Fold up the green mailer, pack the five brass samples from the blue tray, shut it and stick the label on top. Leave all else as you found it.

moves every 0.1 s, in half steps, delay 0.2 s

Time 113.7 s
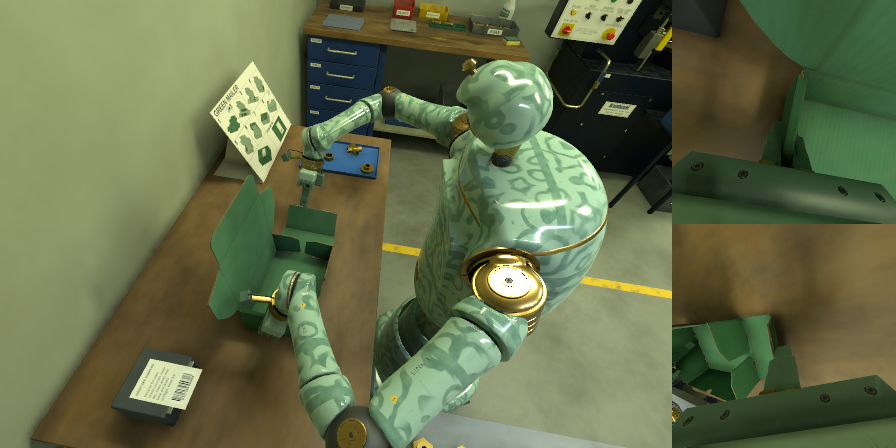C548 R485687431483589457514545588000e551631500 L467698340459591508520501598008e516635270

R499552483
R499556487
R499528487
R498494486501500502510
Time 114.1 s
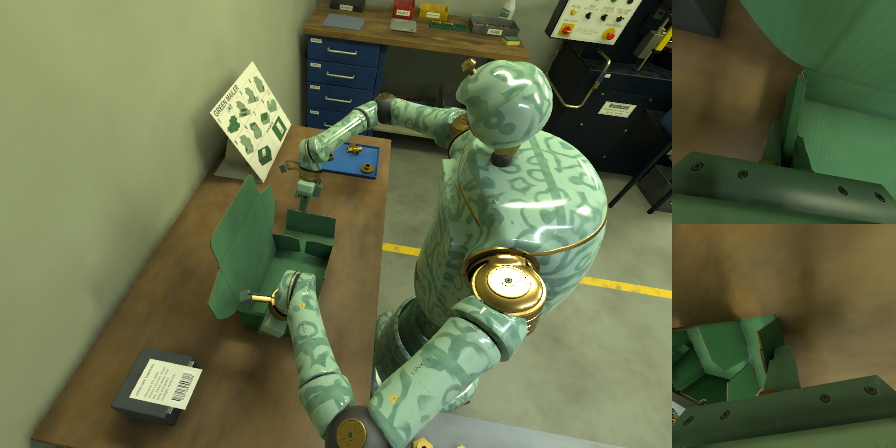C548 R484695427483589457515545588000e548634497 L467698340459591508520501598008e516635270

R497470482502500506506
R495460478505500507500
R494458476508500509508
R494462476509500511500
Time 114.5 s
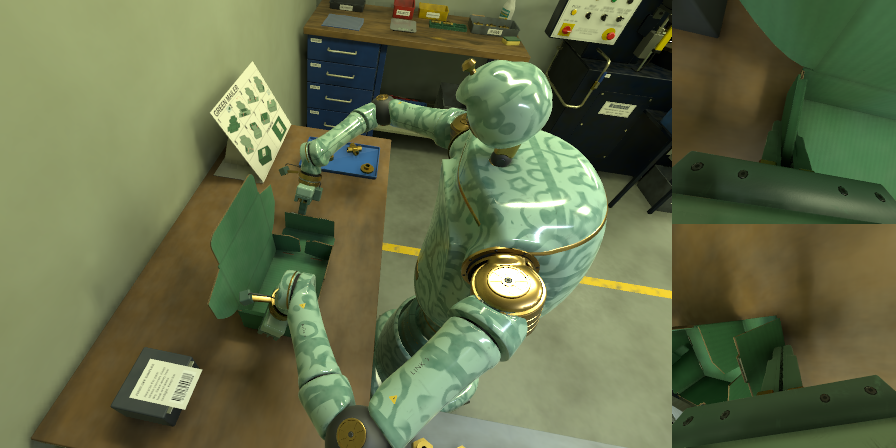C548 R483693424481589459514544589002e547635495 L467698340459591508520501598008e516635270

R497476484
hold
hold
hold
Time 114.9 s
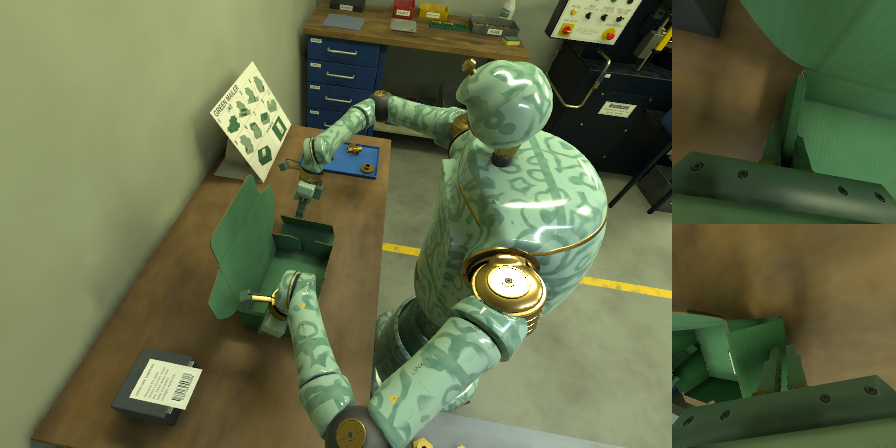C548 R482687420476590463512540591009e544631494 L467698340459591508520501598008e516635270

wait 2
R496478486506502513531
R491460475511502521540
R489470464510502522540e479482483
R487490455504500520524
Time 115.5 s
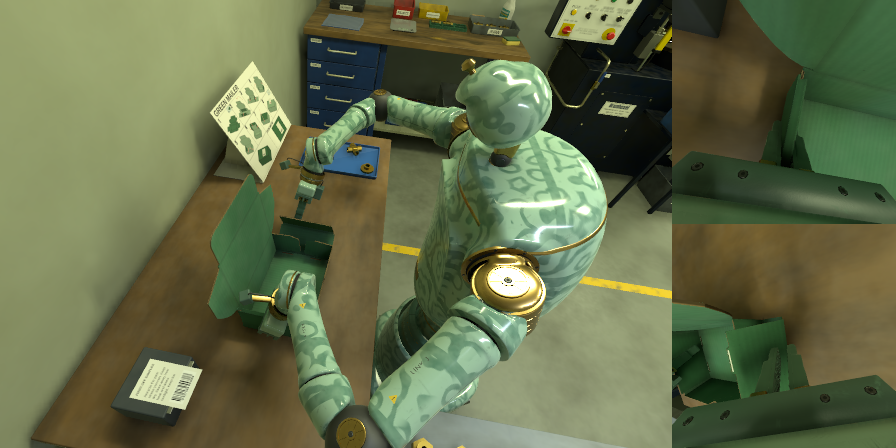C548 R482684419471589466510538592027e543630494 L467698340459591508520501598008e516635270

R485502445500498520500
R484510437497498519500
R484512437499498518500
R487514445504500514500
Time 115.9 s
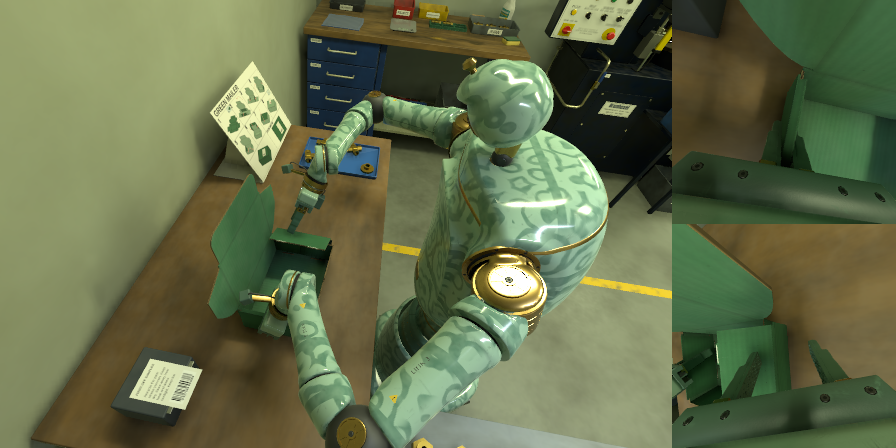C548 R478682408458585468505537593066e539630489 L467698340459591508520501598008e516635270

R495514459515504504500
R500516476525510498500
R502520490531516495500
R504524500532516493496
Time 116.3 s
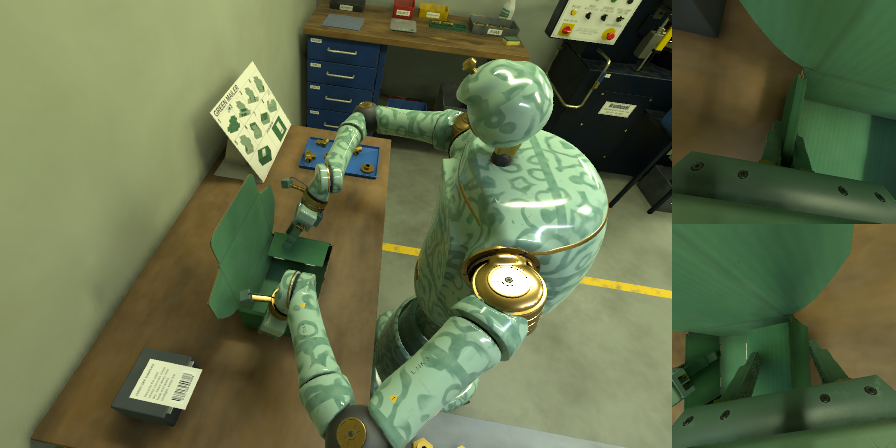C548 R476685398451584475504531595066e532633480 L467698341459591508520501598008e516635270

R507526506530516494500
R508528508530516494486
R507526512526512495500
R507524517522510495485
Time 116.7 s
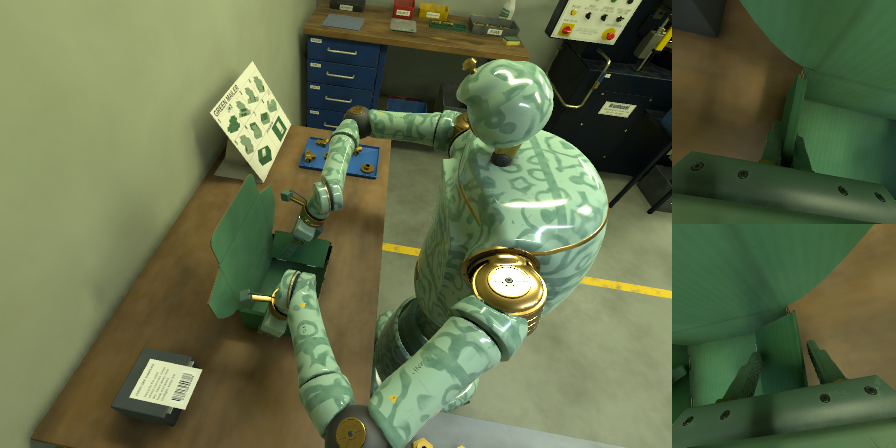C548 R477690397454589500517509598050e525631467 L467698341459591508520501598008e516635270

R507520517520510496500
R505518517518508497490
R503518516510506498488
R501520513
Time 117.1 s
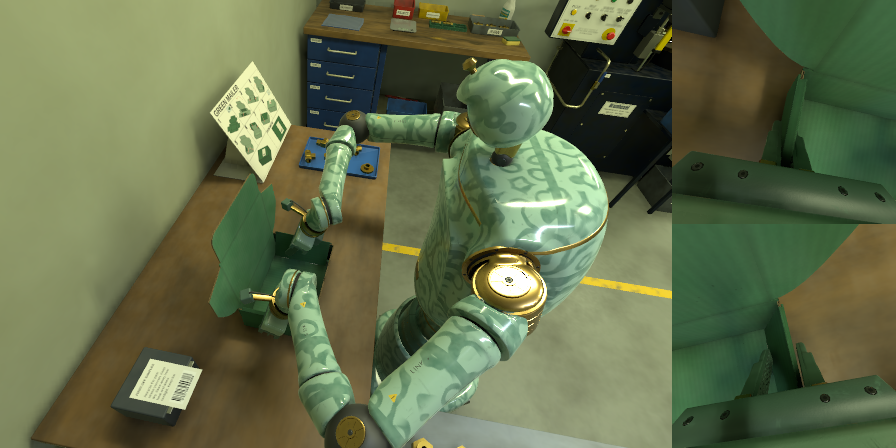C548 R479694400457589518524493597029e521630459 L467698341459591508520501598008e516635271

R500524509504502498500
R501524506
R500518504
hold
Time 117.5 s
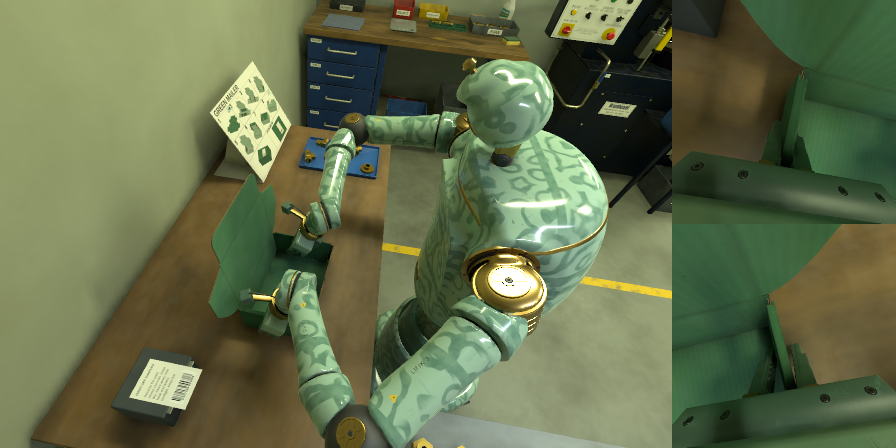C548 R479698402458588521526490596023e521631458 L467698341459591508520500598008e516635270

R500498500500500500500 L500500500500500500500
R500498500
hold
hold
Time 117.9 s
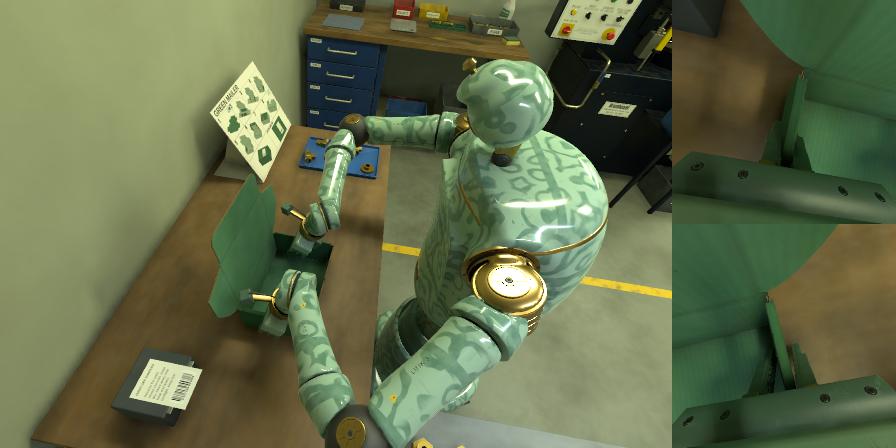C548 R479698402459589520526490596023e521631458 L467698341459591508520500598008e516635270

hold
R499504503
R498510505503500501500
R500516504
R500520504
R500520504
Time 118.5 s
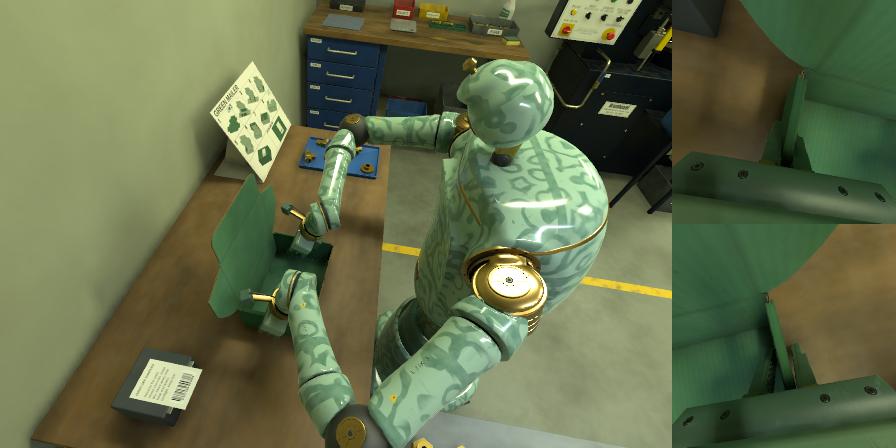C548 R479698402458589521526490596023e522632458 L467698341459591508520501598008e516635270

hold
hold
hold
hold
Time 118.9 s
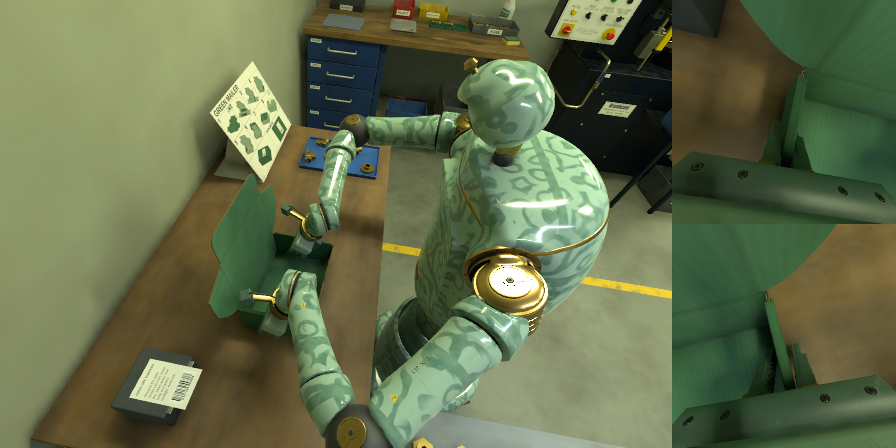C548 R479699402459589521526489596023e522632458 L467698341459591508520501598008e516635270

hold
hold
R497518503
R497520503502500506490
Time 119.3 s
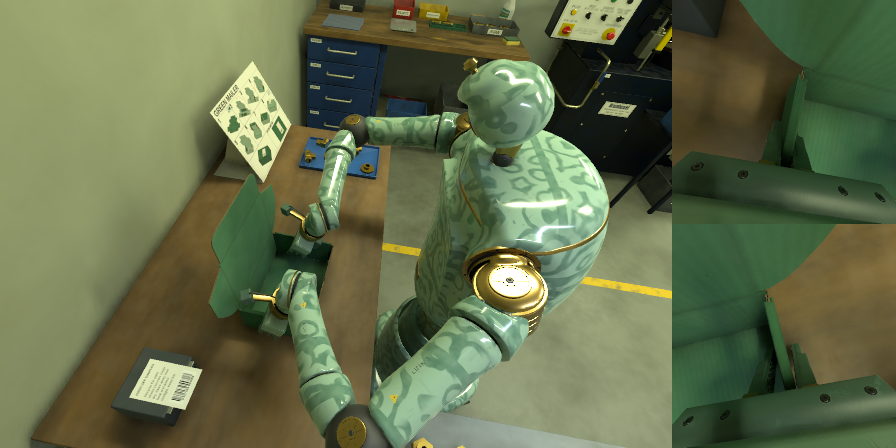C548 R479699402460589521526489596023e522632457 L467698341459591508520501598008e516635270

R498520505502500506490
R498522501502500504483
hold
R499522503505502502509
